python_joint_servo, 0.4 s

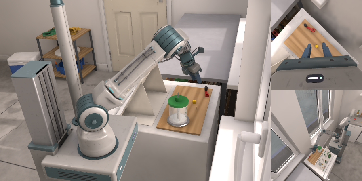R joints -29 52 50 89 109 -47 65, 411 558 160, 32 27 -91, 67 -74 1, 38. Torso joints 550. Base. Camera 477 -793 885, -25 83 -50, 97 24 -8
arm.servo_j([-0.507, 0.915, 0.877, 1.554, 1.908, -0.821, 1.133])
arm.gripper.move(0.038)
torso.move(0.550)
base.move(0.000, 0.000, 0.000)

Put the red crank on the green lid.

arm.servo_j([-0.726, 1.148, 0.788, 1.122, 1.861, -0.889, 1.132])
